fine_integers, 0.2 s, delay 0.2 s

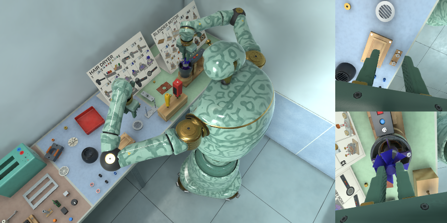R 439 -203 1006, 0 0 -100, -100 1 0, 16. L 399 285 1048, 0 1 -100, -98 -18 0, 38. Base. Camera -138 569 2029, 35 -36 -86, -76 -65 -4
43890,-20337,100564,-22120,22286,44,1638,39889,28508,104766,-24131,20051,44,3766,0,0,0

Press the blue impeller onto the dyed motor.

43865,-20406,99466,-22118,22290,44,899,39886,28495,104772,-24128,20053,63,3766,18,-1,4
